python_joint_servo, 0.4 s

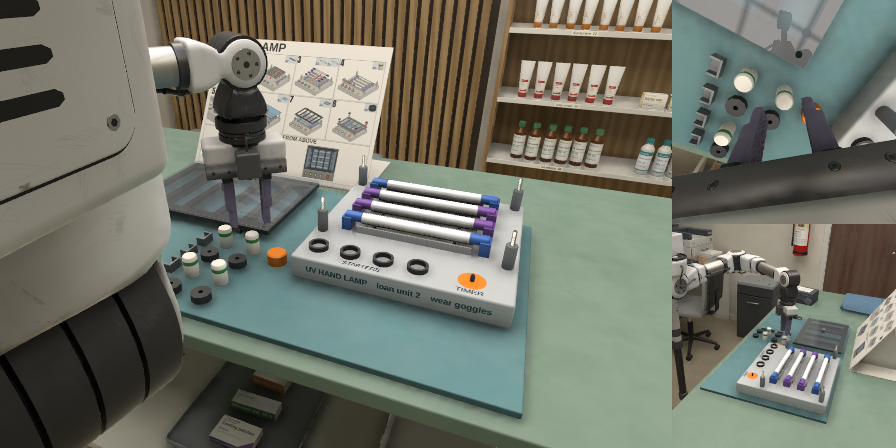R joints -77 96 87 113 83 90 105, 667 157 74, -1 0 -100, 64 -77 0, 38. Torso joints 620. Base. Camera 145 -184 394, 82 32 -48, 36 -93 1
arm.servo_j([-1.340, 1.682, 1.522, 1.964, 1.443, 1.578, 1.825])
arm.gripper.move(0.038)
torso.move(0.620)
base.move(0.000, 0.000, 0.000)

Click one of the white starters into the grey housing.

arm.servo_j([-1.338, 1.678, 1.531, 1.967, 1.453, 1.570, 1.819])
